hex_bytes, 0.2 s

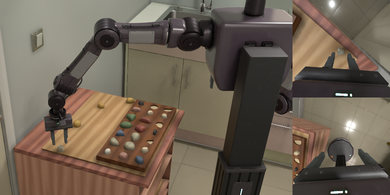R 428 932 1731, 0 100 0, 100 0 10, 110. L -314 1055 1394, 1 100 0, -95 1 -31, 40. Base. Camera 1915, 3 51 86, 100 -5 0

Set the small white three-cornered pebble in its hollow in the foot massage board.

8008008008008008000007FE8027F9800800800A3C800800800
